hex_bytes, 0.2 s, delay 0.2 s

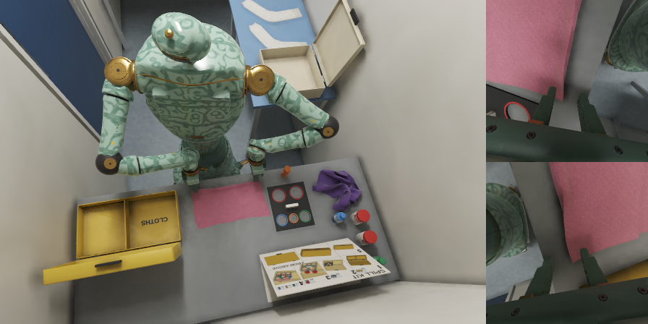R -135 1265 378, 5 96 -26, 18 -27 -95, 42. L 144 1266 432, 5 97 -25, -17 26 95, 35. Base. Camera 1304, 6 93 37, 100 -7 0

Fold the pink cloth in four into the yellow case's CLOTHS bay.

7BA79873F97587483690E88E6FF77177D80D9A5A81800800800
